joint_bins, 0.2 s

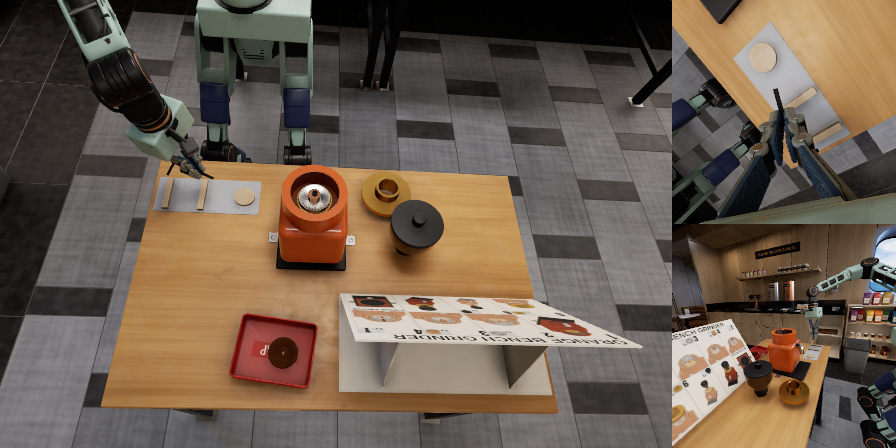R joints 56 60 69 98 -50 70 -40, 501 -60 106, -12 14 -98, 91 -38 -17, 4. Torso joints 315. Base. Camera 1004 183 850, -46 6 -89, -1 100 8

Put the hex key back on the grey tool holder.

123 124 122 137 111 124 119 0 128 128 128 128
